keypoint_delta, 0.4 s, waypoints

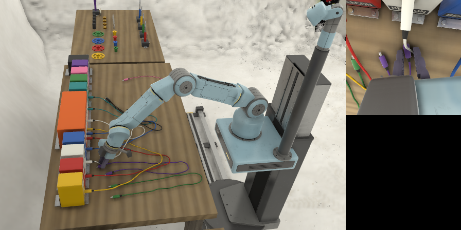R -227 1120 1042, -37 91 -20, -48 0 88, 20. Base. Camera 1138, 4 62 79, 100 -7 0

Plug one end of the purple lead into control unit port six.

R500504501491499516510500482 B500500500
